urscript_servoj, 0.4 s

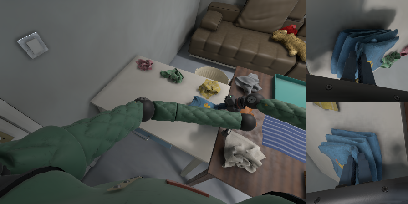R joints 42 69 -74 103 -76 34 42, 670 -369 825, 25 63 -74, -42 -62 -67, 7. L joints 51 -12 -94 78 16 -115 54, 597 -323 825, 54 43 -73, 32 70 64, 7. Torso joints 811. Base. Head 6 53. Camera 136 -3 1561, 59 6 -81, 10 -100 -1
servoj([0.7373, 1.2085, -1.2862, 1.8047, -1.3196, 0.6019, 0.7301]) # right
rq_move(238) # right
servoj([0.8822, -0.2122, -1.6346, 1.3663, 0.2796, -1.9988, 0.9505]) # left
rq_move(238) # left
set_torso([0.811])
set_base([0.000, 0.000, 0.0000])
set_head([0.0985, 0.9294])

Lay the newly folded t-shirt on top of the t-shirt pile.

servoj([0.7388, 1.2100, -1.2841, 1.8057, -1.3161, 0.6048, 0.7296]) # right
rq_move(198) # right
servoj([0.8881, -0.2104, -1.6380, 1.3724, 0.2895, -1.9954, 0.9597]) # left
rq_move(199) # left
set_torso([0.812])
